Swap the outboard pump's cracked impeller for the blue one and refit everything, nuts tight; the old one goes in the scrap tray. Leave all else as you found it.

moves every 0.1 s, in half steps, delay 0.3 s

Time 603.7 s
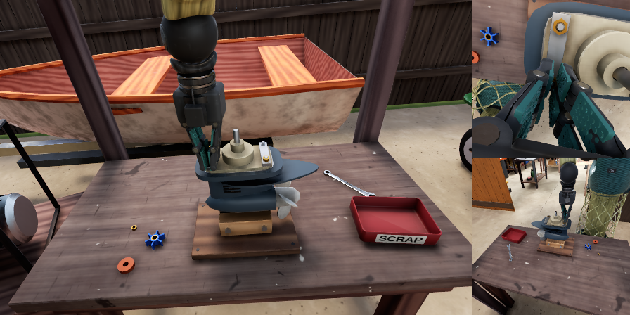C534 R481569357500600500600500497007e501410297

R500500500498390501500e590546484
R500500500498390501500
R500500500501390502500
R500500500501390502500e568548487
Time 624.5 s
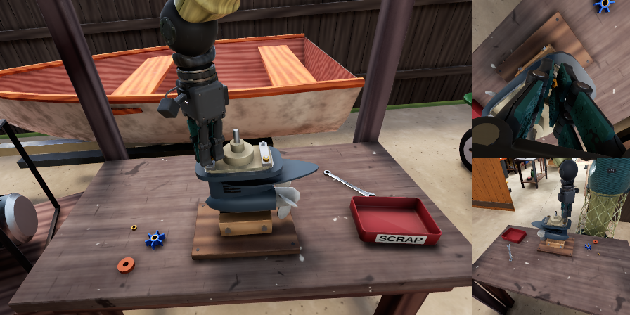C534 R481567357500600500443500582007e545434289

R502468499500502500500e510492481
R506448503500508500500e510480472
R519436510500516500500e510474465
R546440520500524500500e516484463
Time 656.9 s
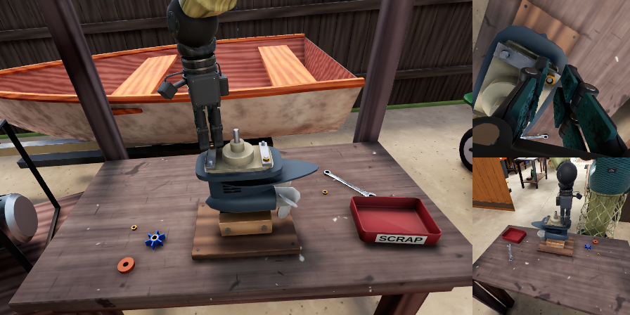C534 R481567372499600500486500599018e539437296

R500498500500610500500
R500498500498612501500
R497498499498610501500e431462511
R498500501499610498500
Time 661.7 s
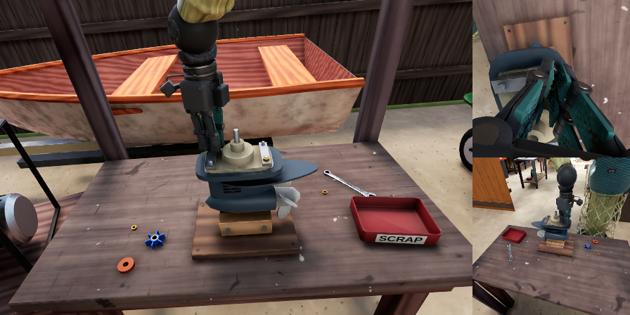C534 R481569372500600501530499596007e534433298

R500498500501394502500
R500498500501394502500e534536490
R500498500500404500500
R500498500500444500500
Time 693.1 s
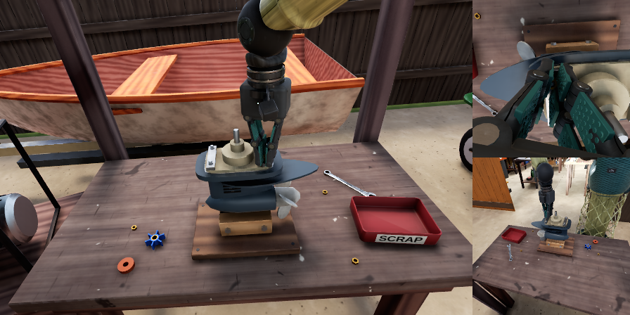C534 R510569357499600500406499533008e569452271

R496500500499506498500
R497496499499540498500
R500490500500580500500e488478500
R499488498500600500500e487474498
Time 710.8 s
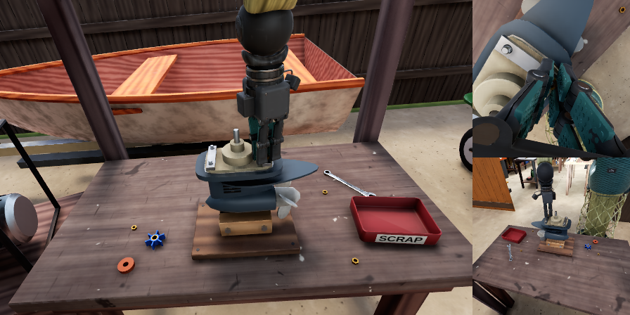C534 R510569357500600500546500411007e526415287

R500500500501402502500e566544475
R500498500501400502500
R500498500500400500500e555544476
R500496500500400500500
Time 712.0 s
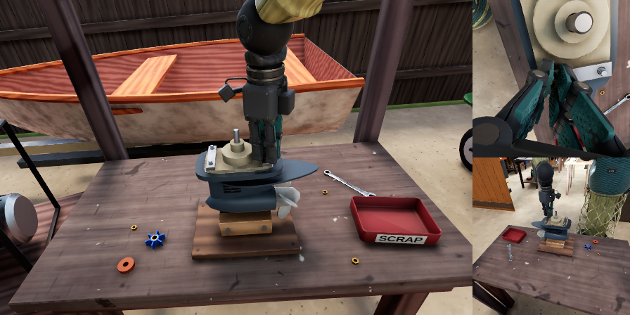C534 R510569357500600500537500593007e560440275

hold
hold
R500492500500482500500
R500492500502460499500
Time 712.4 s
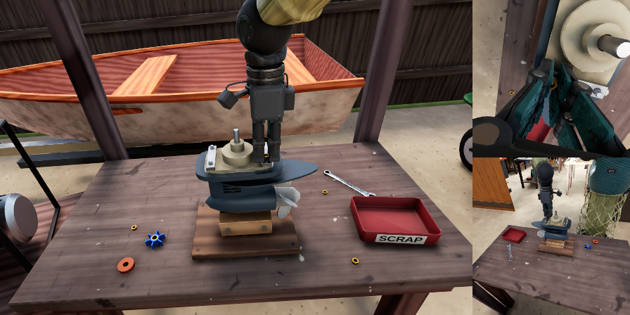C534 R510569357500600500500500600007e563444273

R500492500502438499500
R500492500500420500500e519522489
R500492500500412500500e521526488
R500492500500412500500e517520490
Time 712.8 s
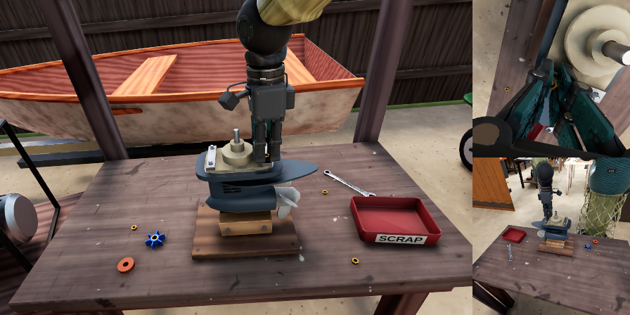C534 R510569357500600500486500599007e564445273

R500494500500412500500e514518492
R497500499500410500500
R496502500500410500500e512520493
R497500499500418500500
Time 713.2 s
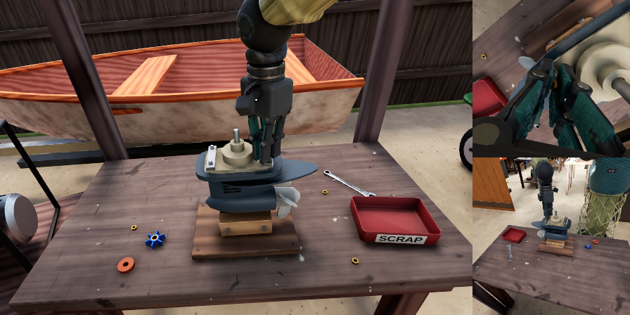C534 R510568358500600500430500571007e568450271

R499500498500448500500
R497498499
hold
hold
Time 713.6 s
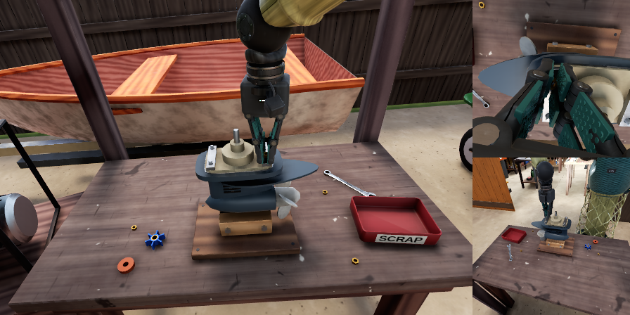C534 R510568358500600500401500513007e570454270

hold
hold
R500486500
R496470497
R480458493500510500500e499482489
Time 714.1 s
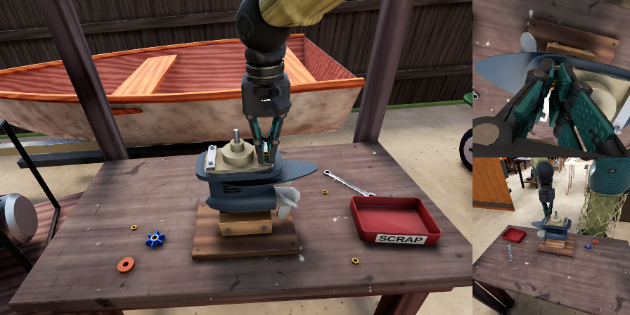C534 R510568358500600501400500505007e570454270

R458456487500520500500e490476499
R431468479500530500500e476466514
R408482474498540501500e464462529
R396496469498546501500e454462541
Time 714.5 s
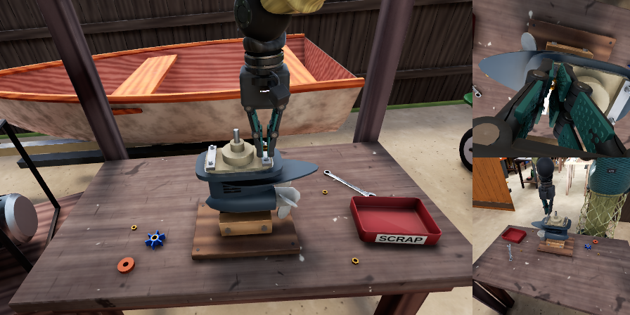C534 R508563357500600501400500509007e570452269

R396506469500548500500e449464549
R400518469500552500500e445468553
R404528471499556503500e439474559
R407542472499558503500e433480565
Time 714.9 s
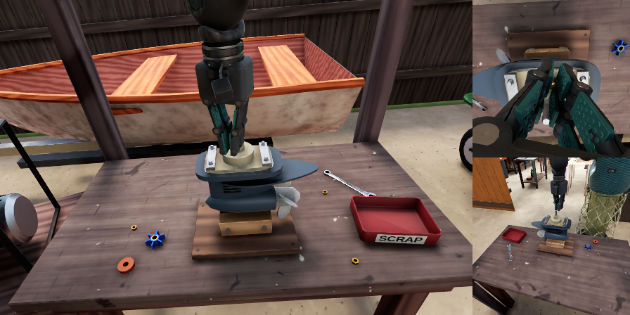C534 R491558351500600500407500536007e563444274

R409554473500560500500e428488572
R420566476500560500500
R429576480501560502500
R442584482501560502500e427518575
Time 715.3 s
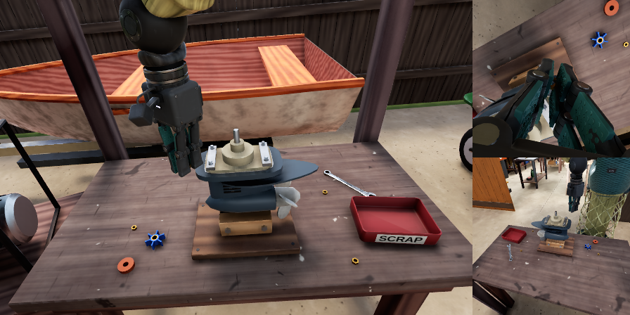C534 R470564344500600500429500570007e549437287

R450592484501560502500e432534575
R459598488501560502500e437544572
R469600490500556500500e443554566
R476600493500552500500e452564561
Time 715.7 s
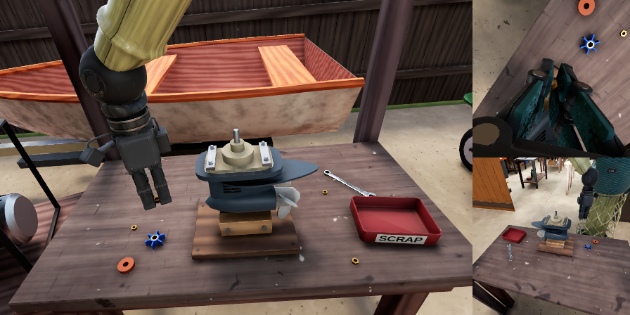C534 R454580339500600500467500594007e531438303

R483602494501550502500e459574555
R487602498501546502500e472582548
R492598498502540499500e487584539
R496578497502530499500e492572527
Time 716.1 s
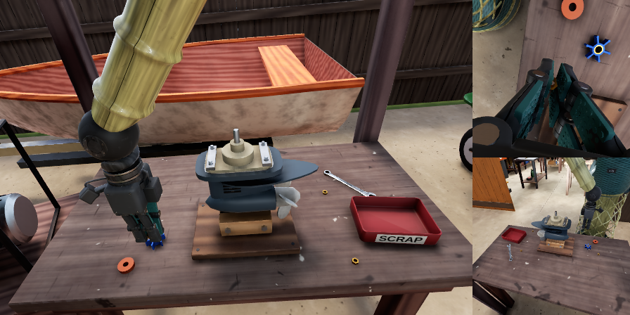C534 R447602337500600500508500600007e518450318

R499556498501518502500
R500534500501508502500
R500520500
R501514502
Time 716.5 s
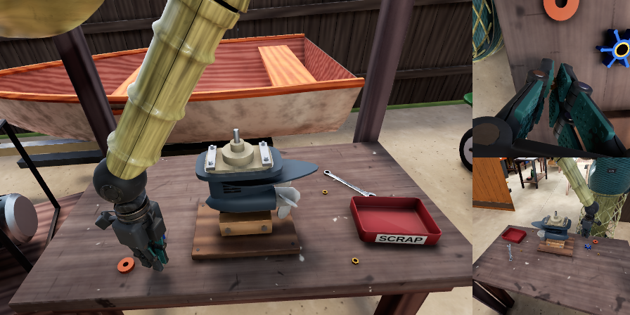C534 R445623336500600500537500593007e513467327

R500514500
hold
R499506498500500500500
hold
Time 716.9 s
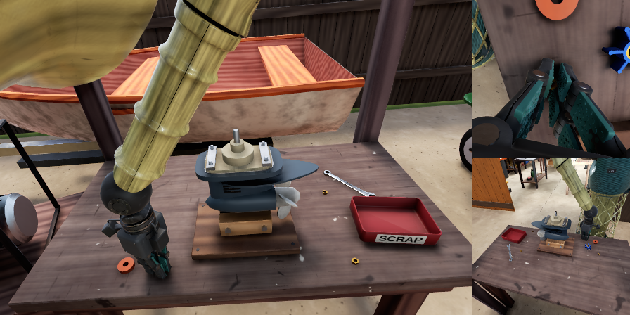C534 R445629336499600500541500591007e513472328

hold
R499504498
R499502498500500500514
hold
hold
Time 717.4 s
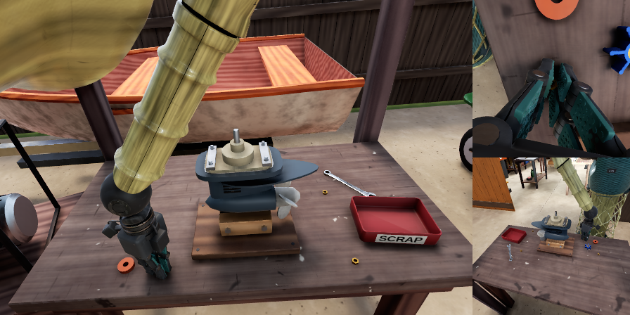C534 R445629336500600500541500591007e512473329

hold
hold
hold
R499486498
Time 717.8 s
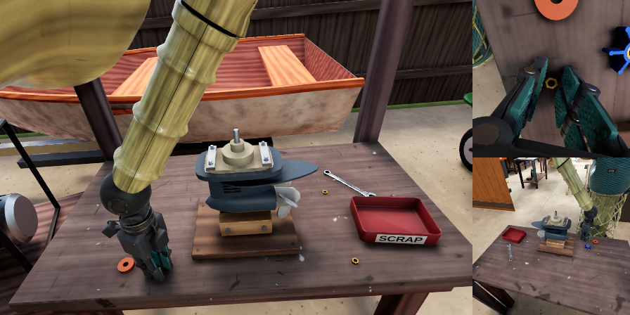C534 R445629336500600501541499591021e512472329

R501466497
R502436499500506500500e518450479
R503414501500514500508e524436469
R504400503500518500500e528424459
R508396502498522501500e531424453
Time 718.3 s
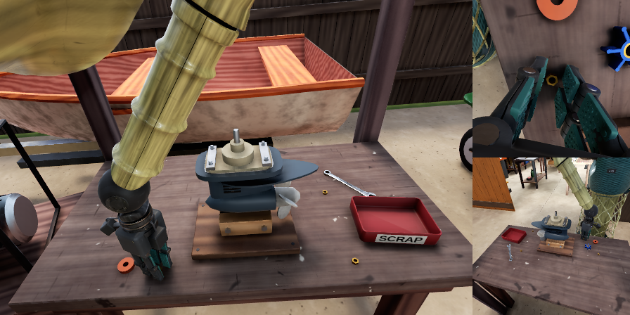C534 R445626336500600501541500591021e512469328

R513394507498524501500e533422448
R516394507500526500500e535426444
R523396508499528498500e541432438
R527398512499530498500e544438435
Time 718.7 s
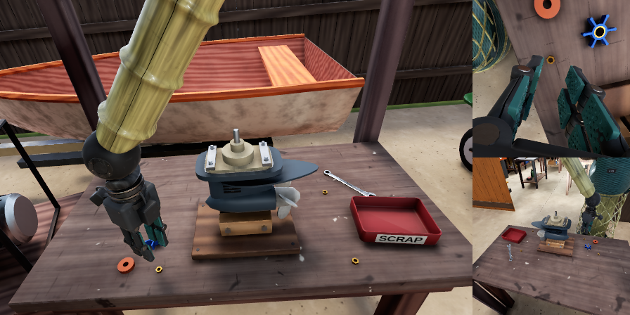C534 R446605336500600501552500585029e519454319

R537402516498532501500
R543404520498532501500
R552410524500530500500e547458428
R560418526499532498500e549472432
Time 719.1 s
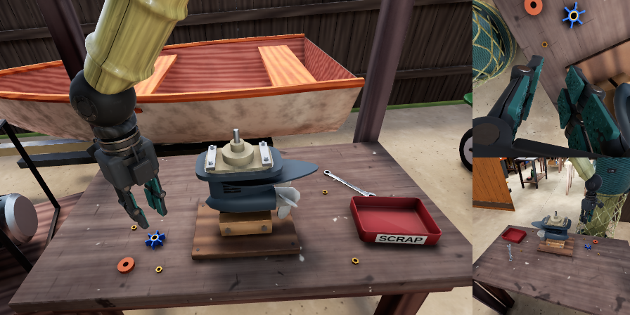C534 R451582338500600501569499573029e527438306

R572428531499532498500
R578438534500532500500
R585450537500532500500
R590462539499530498500e541502454
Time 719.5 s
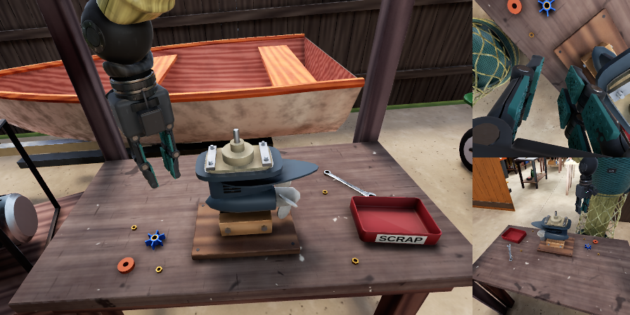C534 R462562343500600501584500554029e539429290

R594476542499528498500e539512462
R598488541500528500500e534514470
R599500543500528500500e530518479
R591512541501526497500e523522492
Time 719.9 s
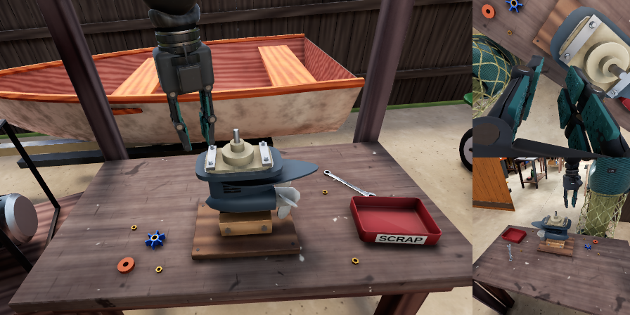C534 R480551351499600501594500533029e548427278

R578538534501522497500
R558556527501518497500
R534558516499514498500
R512546505502508499500
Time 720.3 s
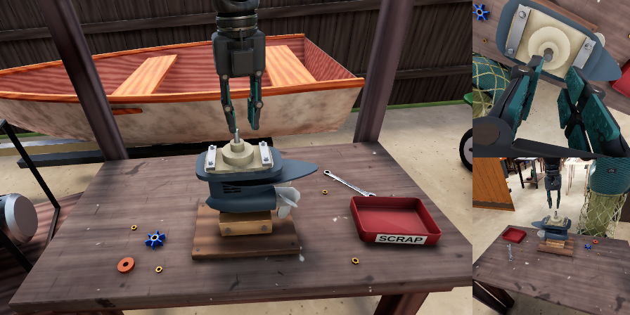C534 R501551361499600500599501512029e556432273

R500524500502504499500
R497506499
hold
hold
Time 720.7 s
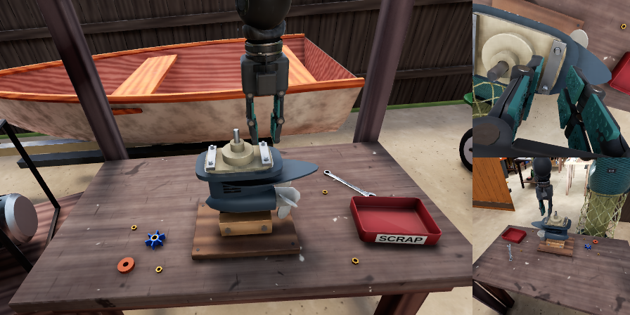C534 R510562365500600500600500502029e556437277

R498516501500500500492e504512507
R498532501e503520514
R498542501
R498538501
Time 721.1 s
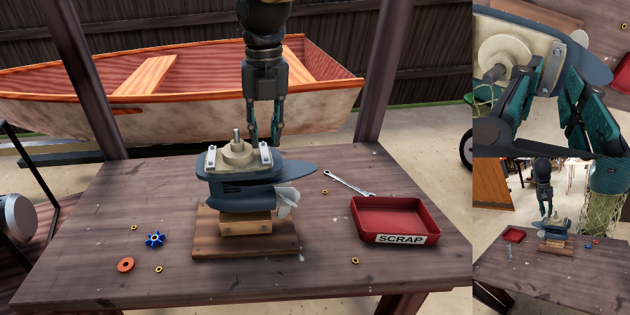C534 R510563365500600500600500501029e556437278

R499522498
hold
hold
R499502498500500500478
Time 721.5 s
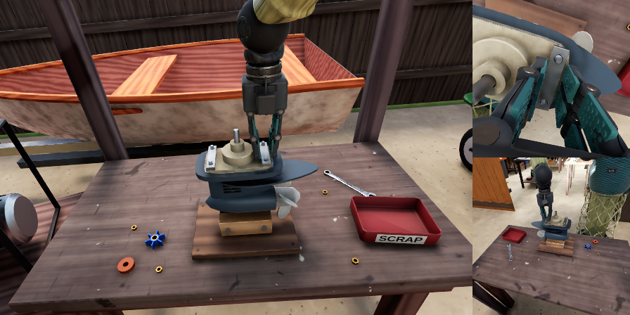C534 R510571365500600500600500501021e556441281

hold
hold
hold
hold
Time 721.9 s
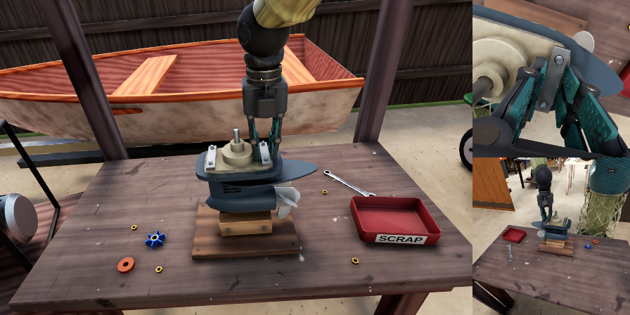C534 R510572365500600500600500501018e556441281

hold
R500488500
R500474500
R498462501e503488485
R497460502e503488485
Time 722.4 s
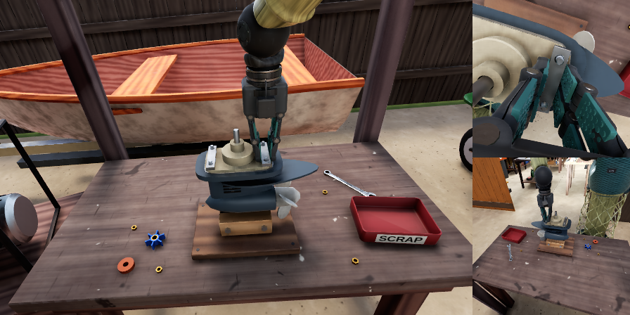C534 R510571365499600500600501501017e556441281

R494460517500498500500e495490496
R490464540e485494515
R485480568499498498500e472508545
R481498593500498500500
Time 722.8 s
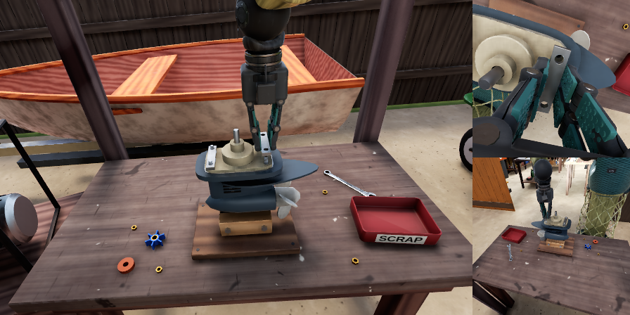C534 R510564365500600501600500501017e556438278

R478514604500496500500
R476524605e455542580
R477534598502496499500
R479546594503494501500
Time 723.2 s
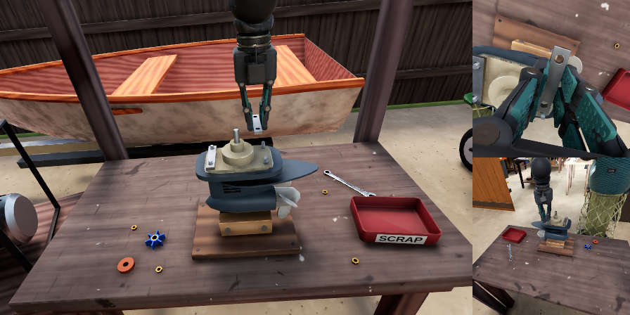C534 R506561382500600500600500503017e551440287

R481558589503494501500
R485570579e462570563
R485582568503496498500e464576559
R488590557502494499500e466580553
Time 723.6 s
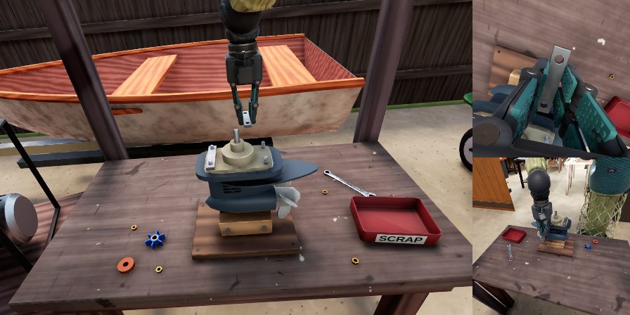C534 R501569403499600499600501507017e540450304

R490596547e468580545
R492602539503496501500
R493606529504496500500
R496606521503496498500
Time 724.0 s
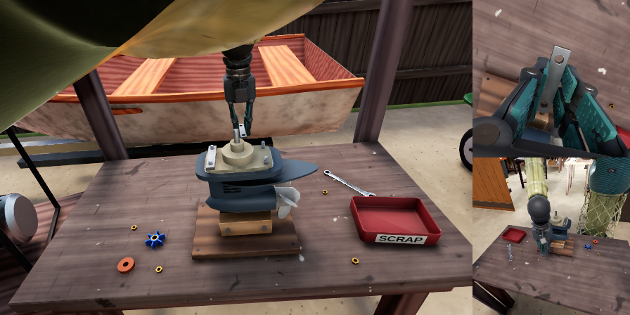C534 R498587417500600499599500510017e531467318

R496606514502496499500e480584522
R498600508
R502582503502498499500
R503558501502498499500
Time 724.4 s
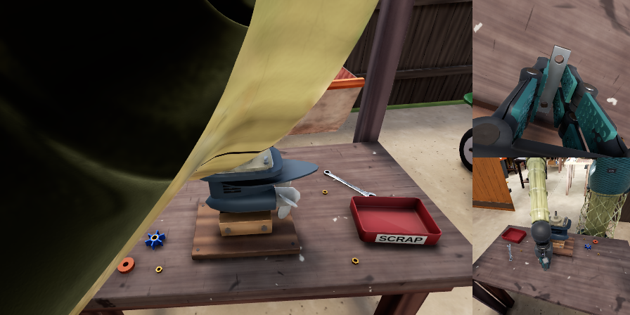C534 R496610423500600500599500513017e524484326

R501534497
R499520498
R500516500
R500516500
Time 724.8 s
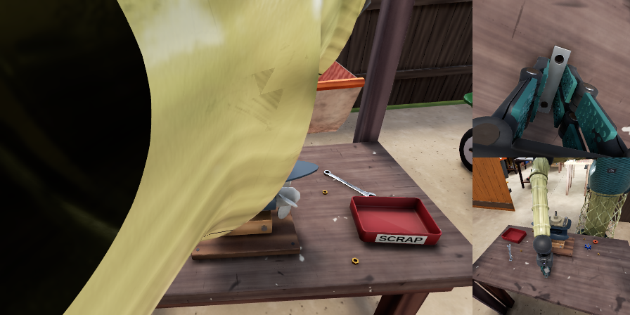C534 R496626424500600500599500515017e520499329

hold
hold
R497502499
R496500500500500500513
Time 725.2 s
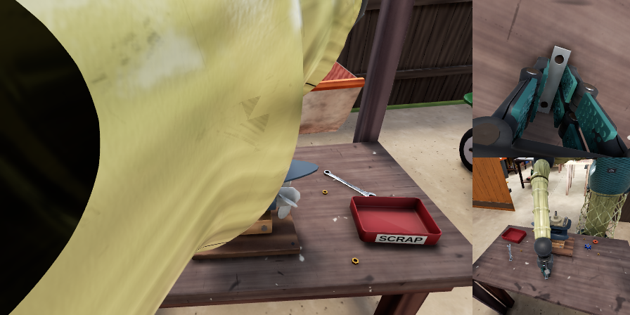C534 R496629424500600500599500515017e519501329

hold
hold
hold
hold
